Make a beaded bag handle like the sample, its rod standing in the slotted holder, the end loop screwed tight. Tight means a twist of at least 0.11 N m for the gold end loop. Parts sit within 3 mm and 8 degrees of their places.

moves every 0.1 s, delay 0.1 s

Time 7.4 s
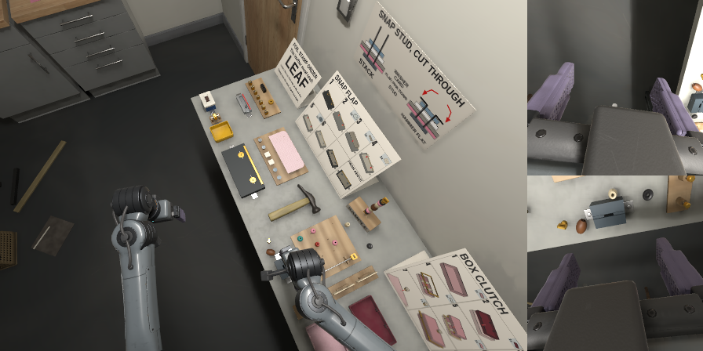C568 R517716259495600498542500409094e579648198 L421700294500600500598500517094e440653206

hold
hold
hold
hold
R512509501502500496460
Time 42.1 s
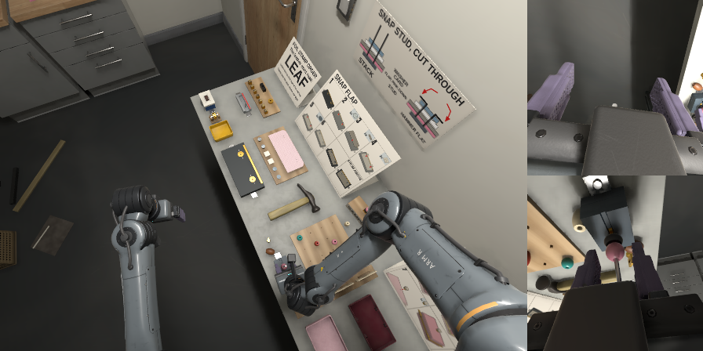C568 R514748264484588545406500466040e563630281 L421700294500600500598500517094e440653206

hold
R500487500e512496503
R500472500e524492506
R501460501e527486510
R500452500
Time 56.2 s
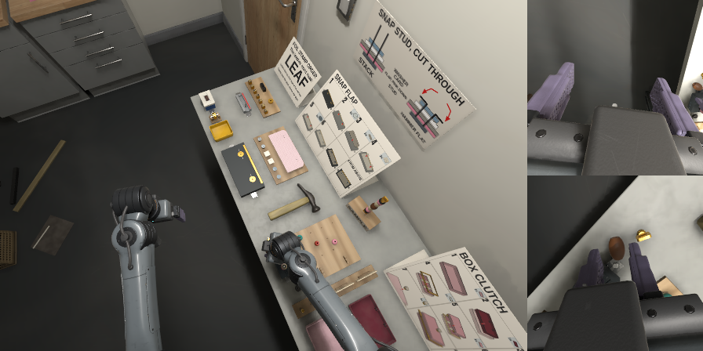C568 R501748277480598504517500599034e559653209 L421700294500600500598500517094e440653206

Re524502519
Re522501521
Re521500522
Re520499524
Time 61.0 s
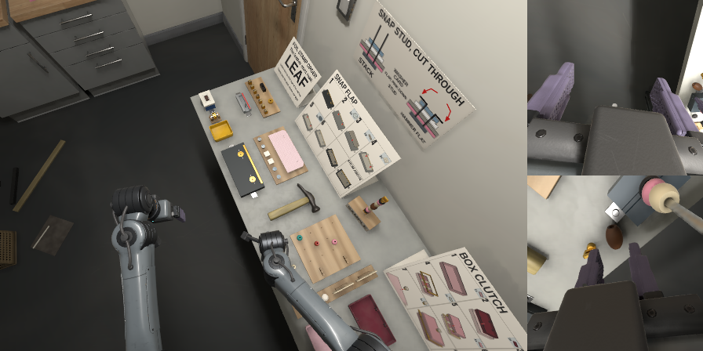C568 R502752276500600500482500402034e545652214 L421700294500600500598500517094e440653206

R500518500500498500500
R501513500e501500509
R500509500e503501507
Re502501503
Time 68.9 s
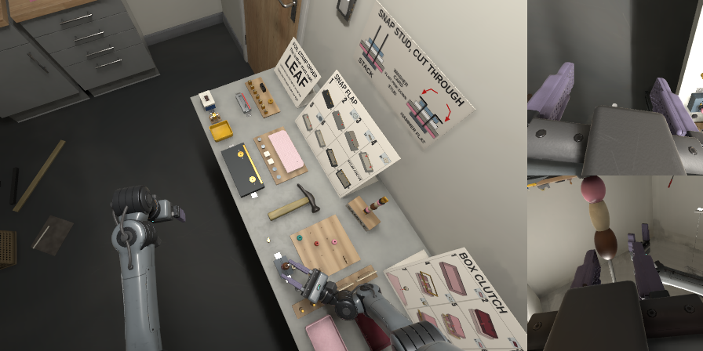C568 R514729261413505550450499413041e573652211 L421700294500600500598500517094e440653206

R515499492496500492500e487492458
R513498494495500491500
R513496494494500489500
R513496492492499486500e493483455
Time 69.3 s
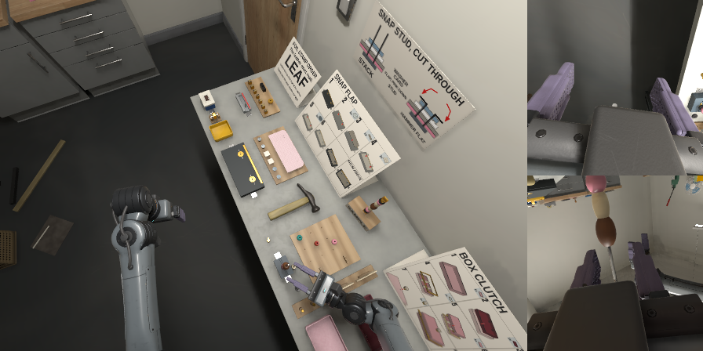C568 R521728257415523548451500413041e567648192 L421700294500600500598500517094e440653206

R509498495492497485500e498483463
R504499498492496485500e496487475
R502500499492496485500
R502501498493496485500
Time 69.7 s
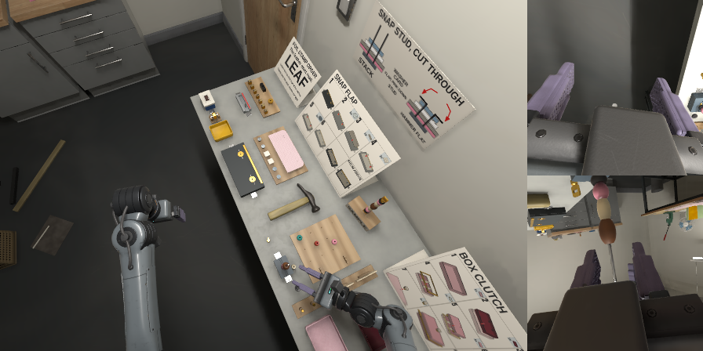C568 R523728255421548539456500410041e565642179 L421700294500600500598500517094e440653206

R503502498493496485500
R503501497493496485500
R503501497494496484500
R504501497494495484500
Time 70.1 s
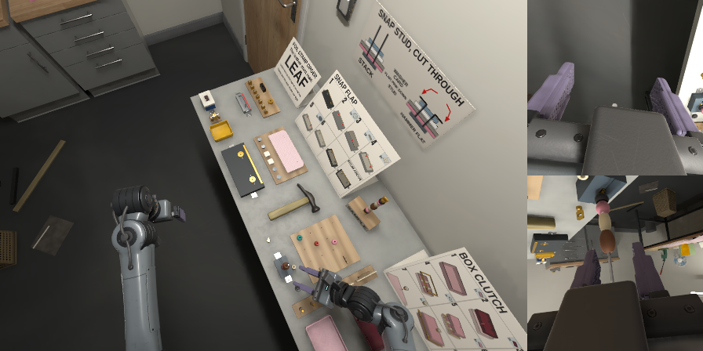C568 R525728254433569528461500408041e562638174 L421700294500600500598500517094e440653206

R504501498494495484500
R505500498494496484500
R505500497494496484500
R505500498494495484500
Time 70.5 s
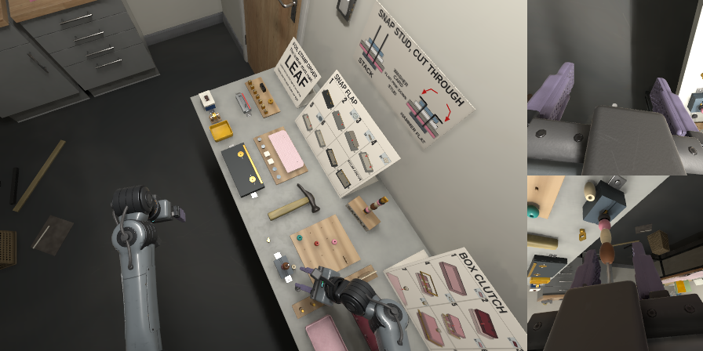C568 R527729253451586516468500405041e560637171 L421700294500600500598500517094e440653206

R505500498495495483500
R505499498496496483500
R505499497496496484500
R505499498496495483500e539506510
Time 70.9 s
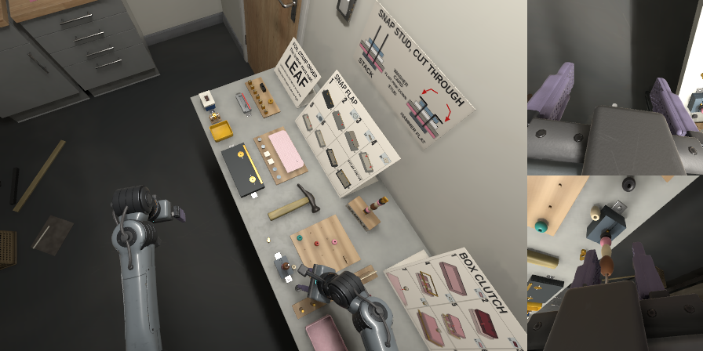C568 R529728252471595508474500403041e564636170 L421700294500600500598500517094e440653206

R505498499496495483500e553511523
R506498498496496485500e554512535
R505498499497497488500e542510536
R504499499499493491500e529507531
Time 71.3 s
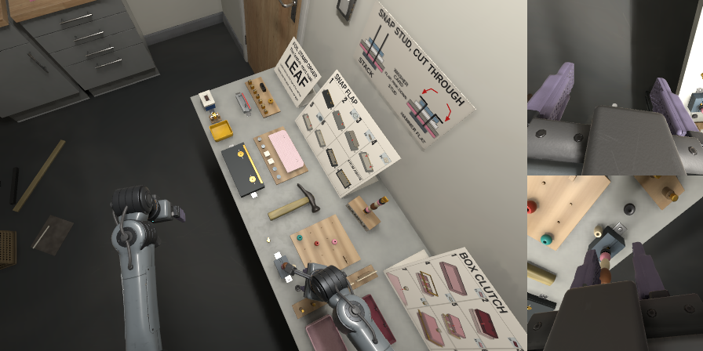C568 R531728251494600501481500402041e585641183 L421700294500600500598500517094e440653206

R502500498500474495500e522504522
R501501499500456498496
R501500501500448500500
R500500501500447501500e514500516
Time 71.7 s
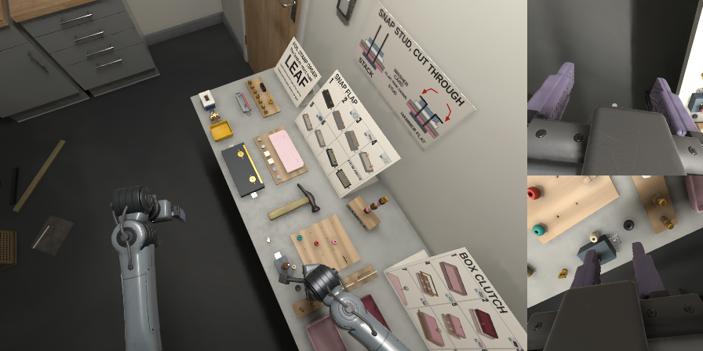C568 R532727251500600500539500408037e594641192 L421700294500600500598500517094e440653206

R500500500499447500500
R500500500499448500500
R499500500499448501500
R499500499500448500500e511500526
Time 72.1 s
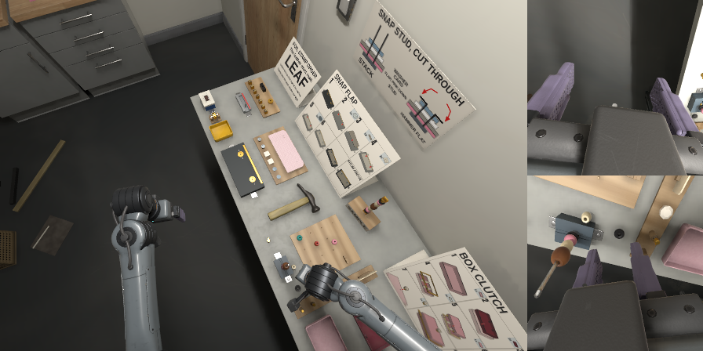C568 R532727251500600500590500456037e600642201 L421700294500600500598500517094e440653206

R499500500500447500500
R500500501499447500500e510500532
R500500500499448500500
R500500501500448500500
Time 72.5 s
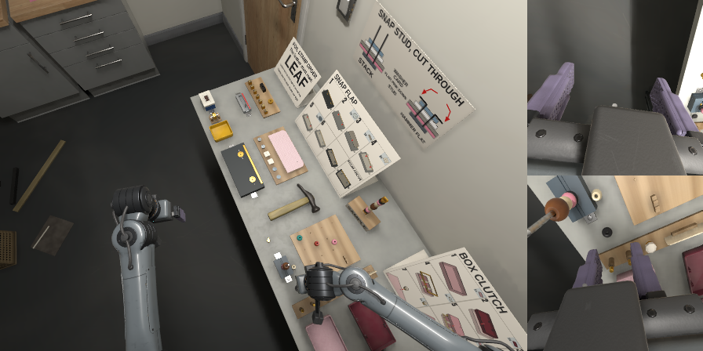C568 R532727251501600500593499537037e605641216 L421700294500600500598500517094e440653206

R499501500499448500500
R500501500499453500500
R500500499499472500500
hold
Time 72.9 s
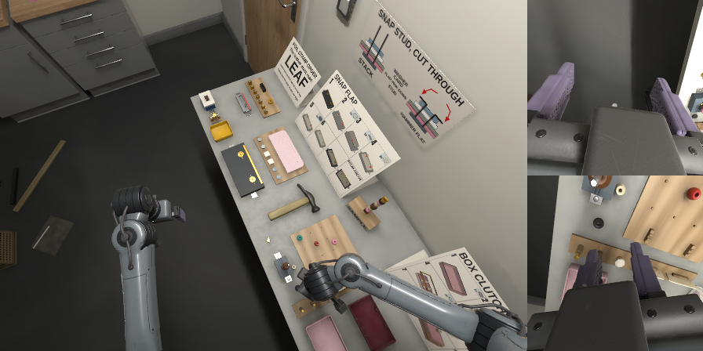C568 R532728251501600500544499590037e607640229 L421700294500600500598500517094e440653206

hold
hold
R499498509501496502500
R498498517501492503500
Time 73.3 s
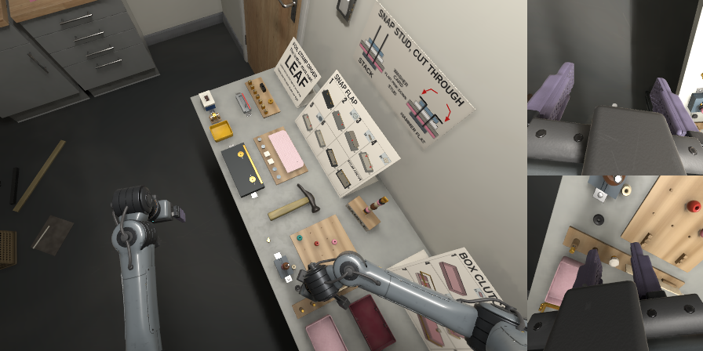C568 R532727251500600500541500591037e607640230 L421700294500600500598500517094e440653206

R499501518501489503500
R498506513501486504500
R499510509501484504500
R500512507501484504500
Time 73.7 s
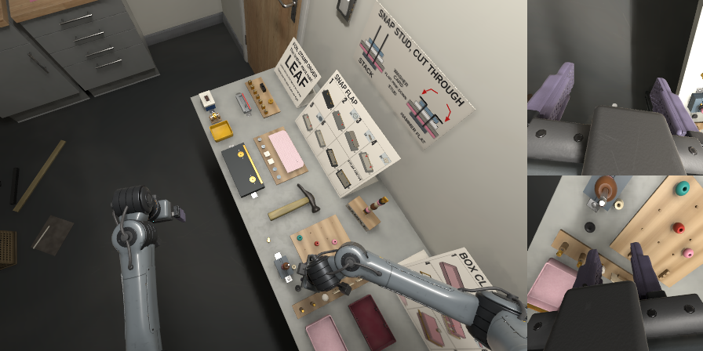C568 R531729258495600501523500597037e609638236 L421700294500600500598500517094e440653206

R499513505501484505500
R499513504501484505500
R500514504500484505500
R499514504500484505500
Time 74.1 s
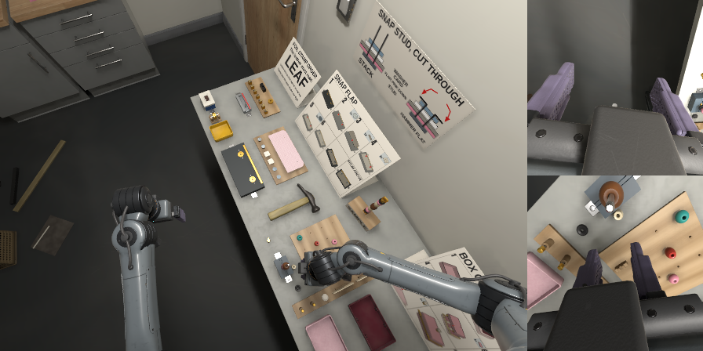C568 R531736260487599499495500600037e610636241 L421700294500600500598500517094e440653206

R499513503499484505500
R499514503499484505500
R500517505499485504500
R500519505499486504500
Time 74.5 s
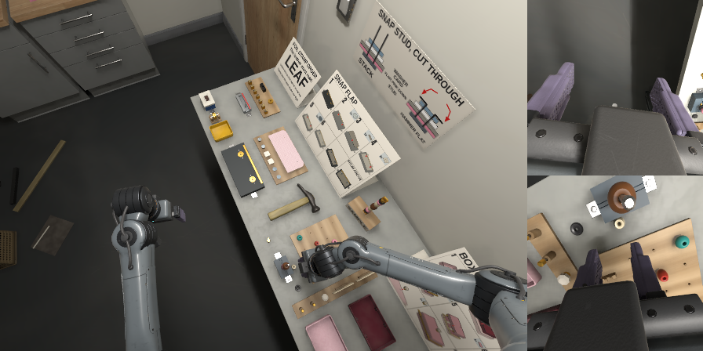C568 R531742262481598495473500596037e608636245 L421700294500600500598500517094e440653206

R499516504499488503500
R500512502499492502500
R500506502500496501500
R501502501500499500500
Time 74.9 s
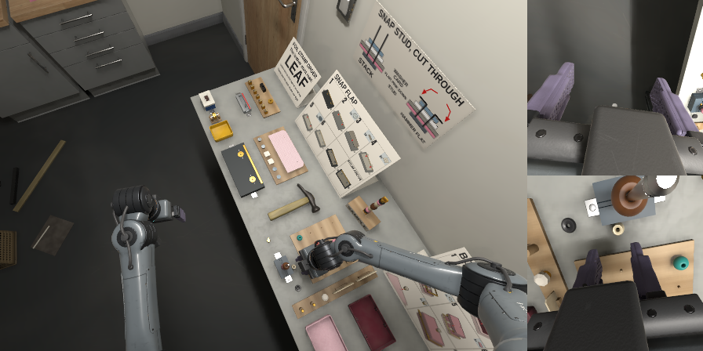C568 R531748263478597490458500591037e605637248 L421700294500600500598500517094e440653206

R500500500
hold
R499501500
R497510499
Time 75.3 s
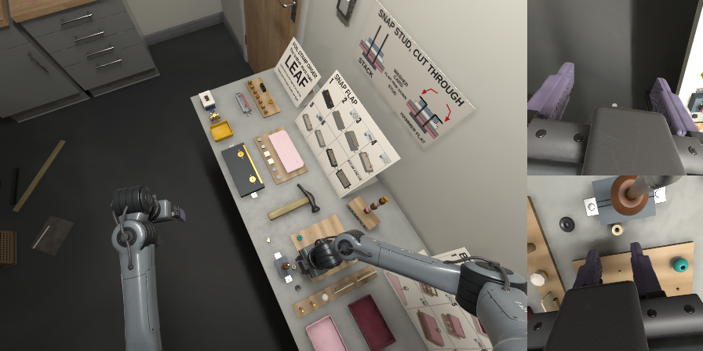C568 R530748263478597490458500591037e604637248 L421700294500600500598500517094e440653206

R493518498
R491521498
R492521499
R495515500
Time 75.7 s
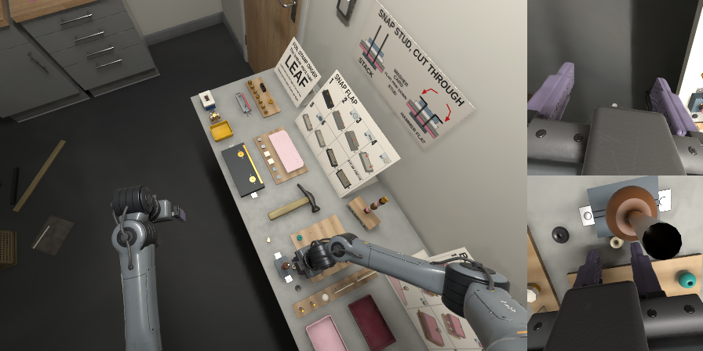C568 R527757263478597490458500591037e597641247 L421700294500600500598500517094e440653206

R496509500
R498507500
R498506500
hold
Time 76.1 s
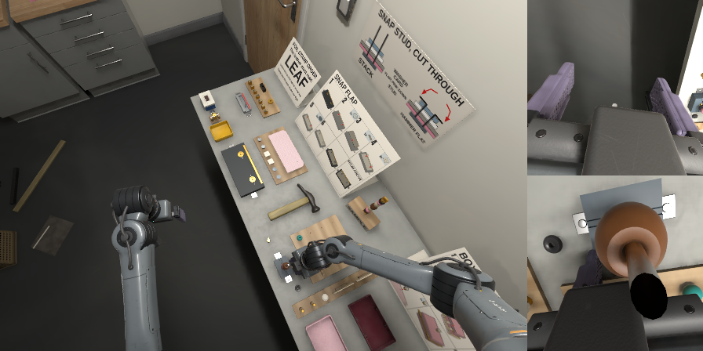C568 R526761263478597490458500591037e594643247 L421700294500600500598500517094e440653206

R499500500
R500500500500500500463
hold
hold
hold
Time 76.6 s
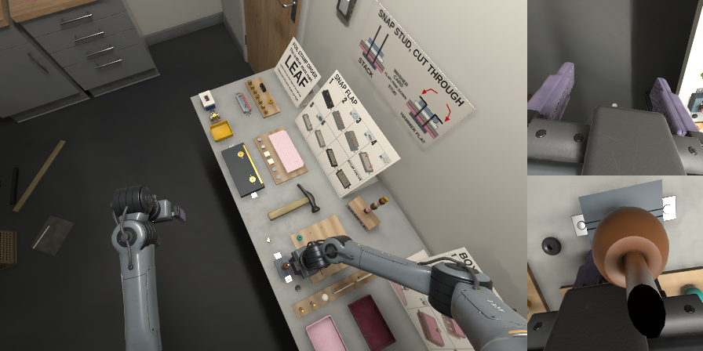C568 R526761263478597490458500591020e594643247 L421700294500600500598500517094e440653206

hold
hold
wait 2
R506488500500503500500
R512474501500506500500
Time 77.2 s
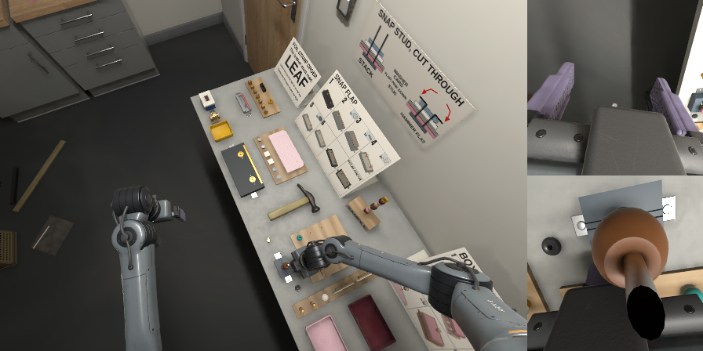C568 R526759263478597490460500592017e596642247 L421700294500600500598500517094e440653206

R516463501500509500500e534483497
R511455500500512500500
R500451500500515500500
R489450498499517500500
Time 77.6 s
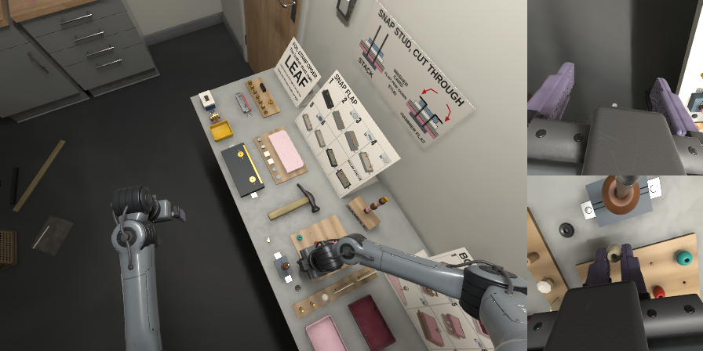C568 R531743263477597494474500596017e610635244 L421700294500600500598500517094e440653206

R483450498500518500500
R481451498500518500500
R479453498500517500500
R477458498500516500500
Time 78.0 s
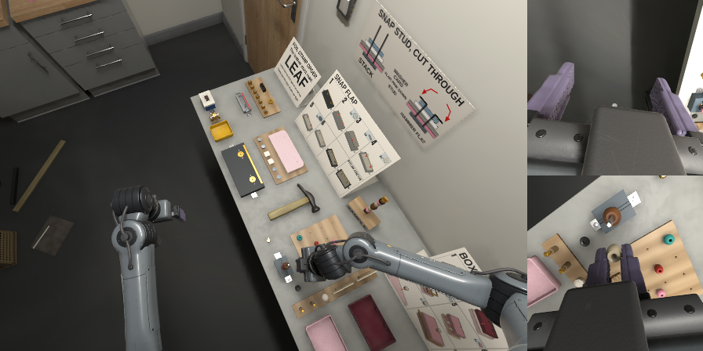C568 R522718262476597501504499600017e613633242 L421700294500600500598500517094e440653206

R476474497500513500500
R477490497500509500500
R486498498
hold
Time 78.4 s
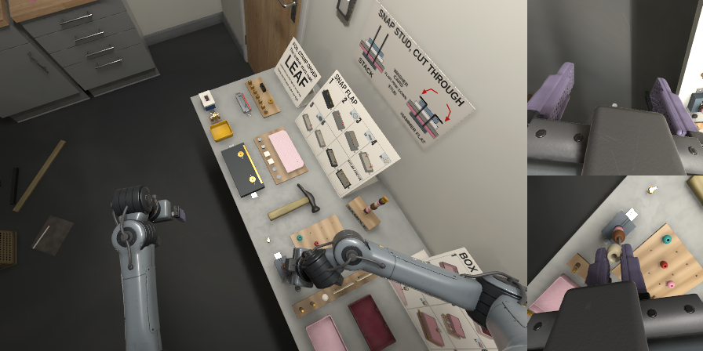C568 R514711261476597505518499598017e607638241 L421700294500600500598500517094e440653206

hold
R500500500
R500500501
R505502503
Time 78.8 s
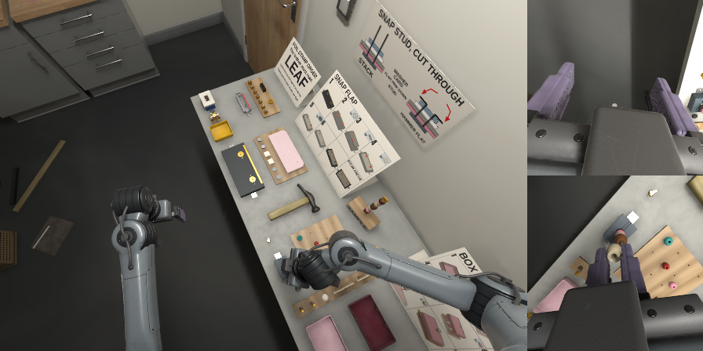C568 R514711261476597505518499598017e606638241 L421700294500600500598500517094e440653206

R509503504
R509504504
R505504503
R502505501
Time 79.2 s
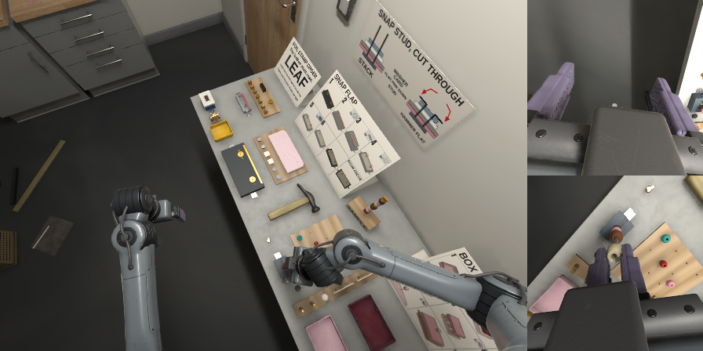C568 R517712262477597505518499598017e609636241 L421700294500600500598500517094e440653206

R500506500
R500508500
R500510499
R500518499
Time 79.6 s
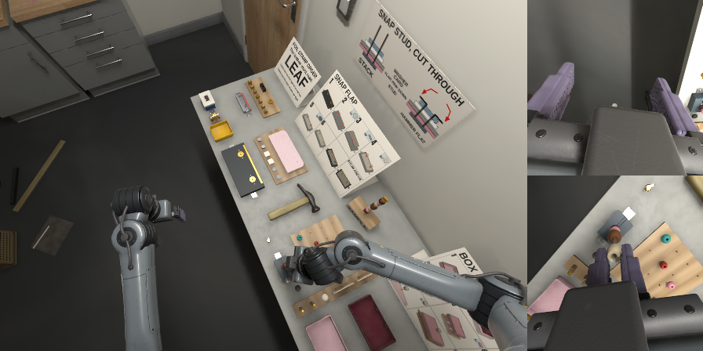C568 R517716263477597505518499598017e609637241 L421700294500600500598500517094e440653206

R499525500500500500523
R499526500e496502502
R499522500
R500513500
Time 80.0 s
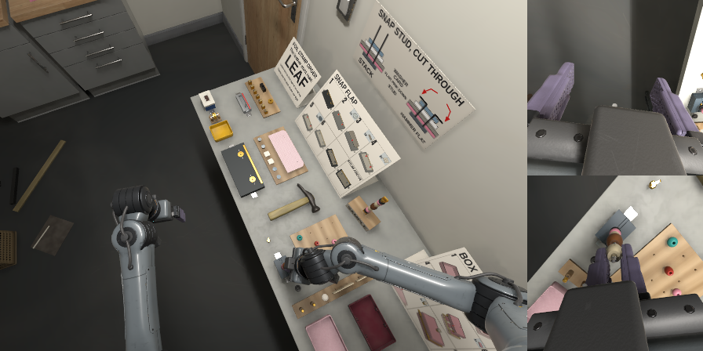C568 R517727262477597504517500598018e607638241 L421700294500600500598500517094e440653206

hold
hold
hold
hold
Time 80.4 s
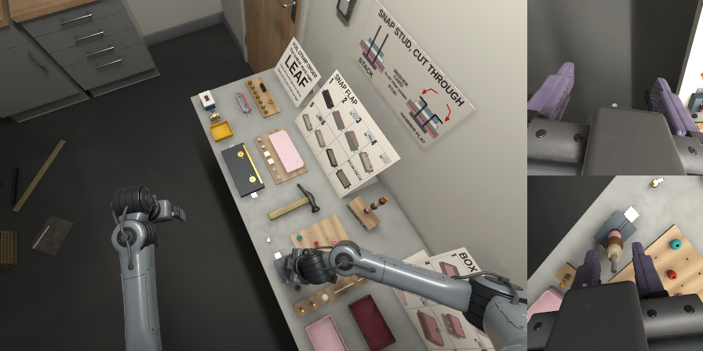C568 R517728262477597505517500598040e607638241 L421700294500600500598500517094e440653206

hold
R500487500
R500473500
R502462501500501500500
R506458503499502499500
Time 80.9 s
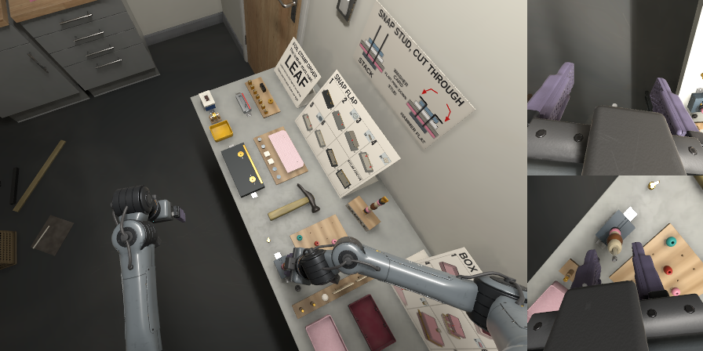C568 R517715262476597505518500598040e609636241 L421700294500600500598500517094e440653206

R522471511499505497500
R537488518498509494500
R539504518497513492500
R533514517497515492500
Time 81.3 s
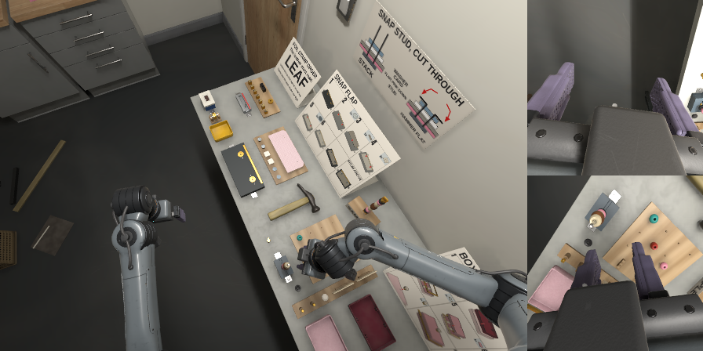C568 R530710269485599505531500595040e613633243 L421700294500600500598500517094e440653206

R529520514497515492500
R528521513496515491500
R527521513496515491500
R526521513495515492500
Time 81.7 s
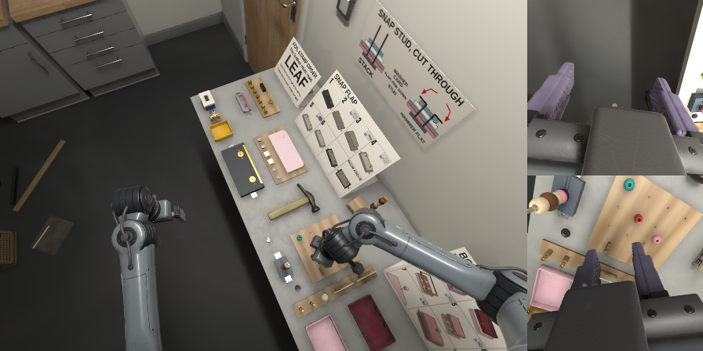C568 R544721275500600500555500584040e612634244 L421700294500600500598500517094e440653206

R526521512495515493500
R526521512495514493500
R525521511494514493500
R525520512494515493500
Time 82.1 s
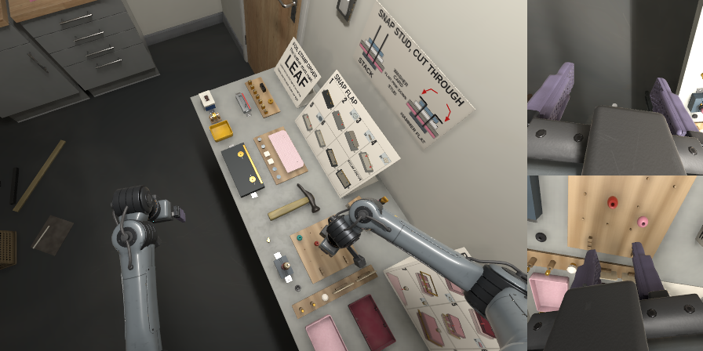C568 R554729280508599492570500571040e607636246 L421700294500600500598500517094e440653206

R524521511493515494500
R521523509493515495500
R514525506493514495500
R508526504493513495500
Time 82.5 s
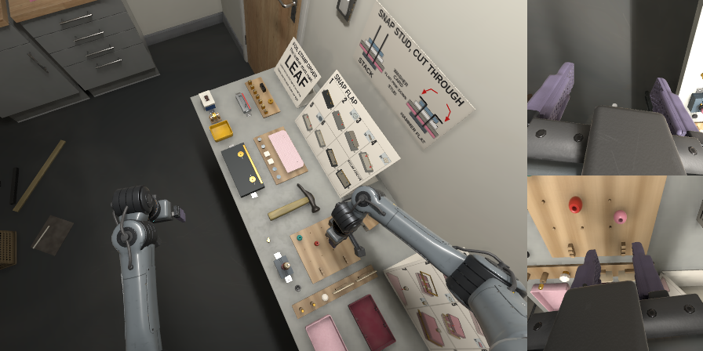C568 R564741284513596476586501551040e600638252 L421700294500600500598500517094e440653206

R505522503495511496500
R504515501496508497500
R503507500498504499500
hold
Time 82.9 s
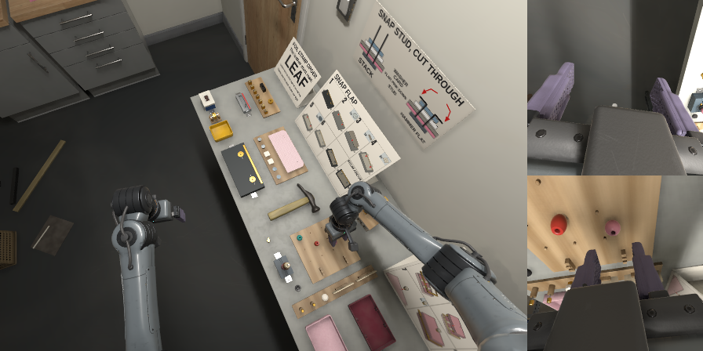C568 R565747285514594470591500542040e593640256 L421700294500600500598500517094e440653206

R500500500
hold
R499502500
R500509500
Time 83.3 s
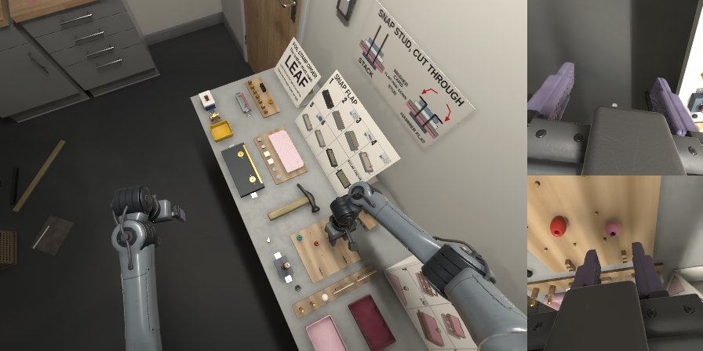C568 R565747285514595470591500542040e593640256 L421700294500600500598500517094e440653206

R501517499
R501522498
R501522498
R500517499
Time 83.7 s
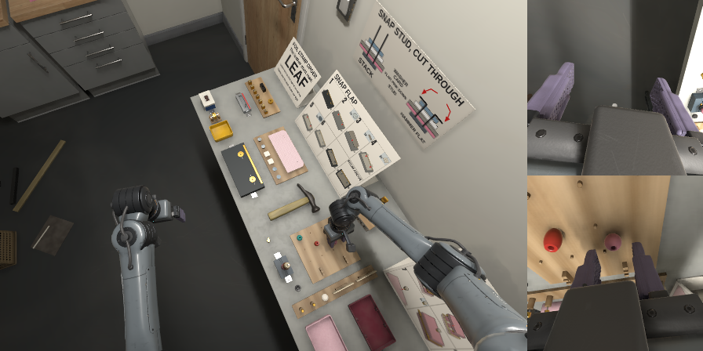C568 R566757284514594470591500542040e588641257 L421700294500600500598500517094e440653206

R500512500
R500506501
hold
hold
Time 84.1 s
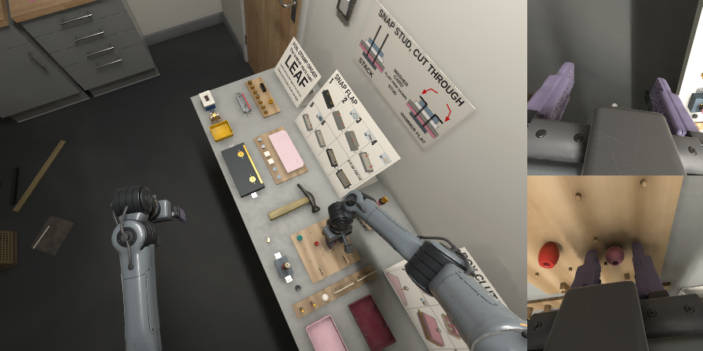C568 R565759284514595470591500542040e585642258 L421700294500600500598500517094e440653206

R500500500500500500460
hold
R499501500
hold
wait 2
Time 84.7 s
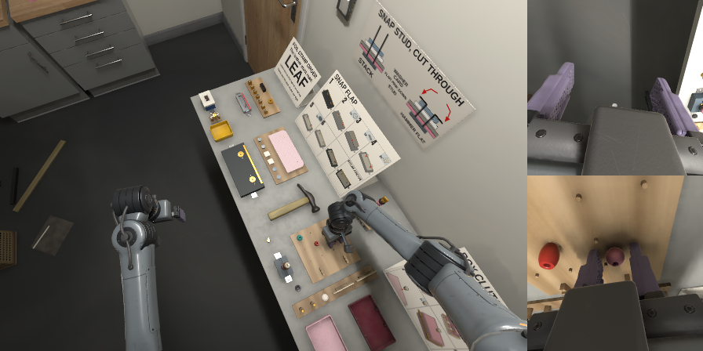C568 R565759284514595470591500542020e585642258 L421700294500600500598500517094e440653206

hold
hold
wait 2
R501488500
R499474500
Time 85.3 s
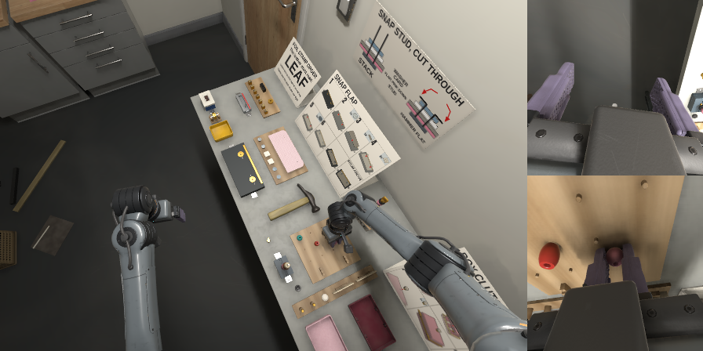C568 R565756284514595471591500542019e587642257 L421700294500600500598500517094e440653206

R495464498500503500500
R488458495499506500500e517496494
R479459492499509500500e510496500
R469463491500513500500e507492511
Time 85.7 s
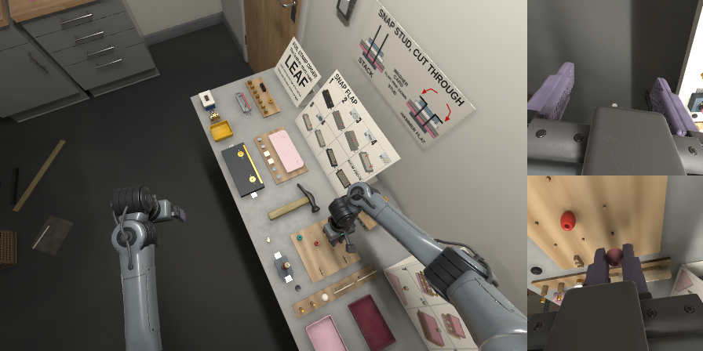C568 R560740282511595470594500534019e595640254 L421700294500600500598500517094e440653206

R464466489499515500500e510483524
R465466487499516500500e509478530
R465466487499516500500e507479528
R464467486498516500500e502482524
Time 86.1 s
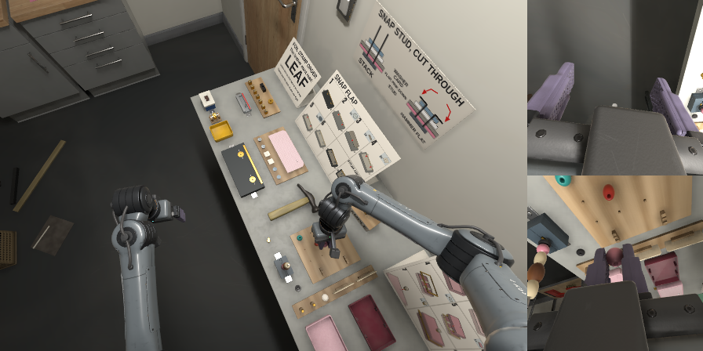C568 R542723277503595469600499509019e599632265 L421700294500600500598500517094e440653206

R464467486498516500500e498486521
R462469486499515501500e495488519
R459478485499513501500e487490521
R458487486499510500500e479492522
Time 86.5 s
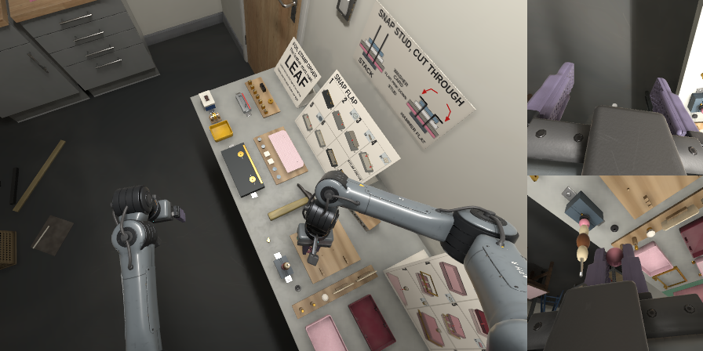C568 R525712270496595468599500487019e596626274 L421700294500600500598500517094e440653206

R465495489500507500500e479495518
R476500492500504500500e484497512
R489502496e492498506
R497501499
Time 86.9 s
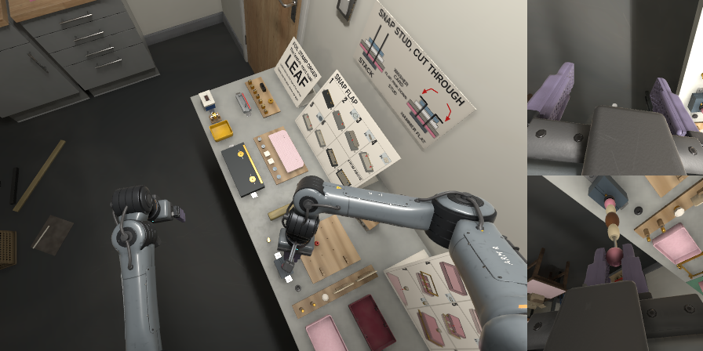C568 R516711267495595468598499482019e588625280 L421700294500600500598500517094e440653206

hold
hold
R499501492e501499500
R499503485
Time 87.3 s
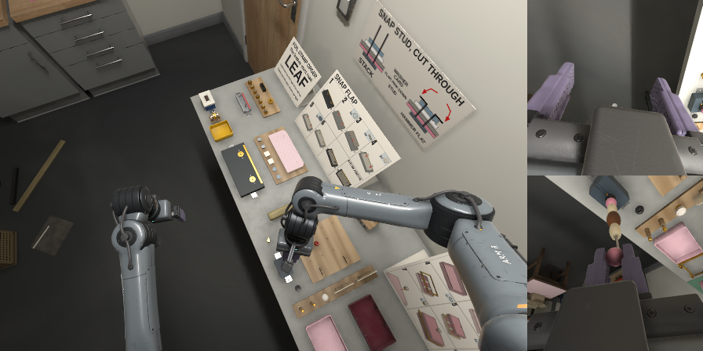C568 R516712266495595468598500482019e588624280 L421700294500600500598500517094e440653206

R499504486
R499504492
R500505497
R500507499e500498502
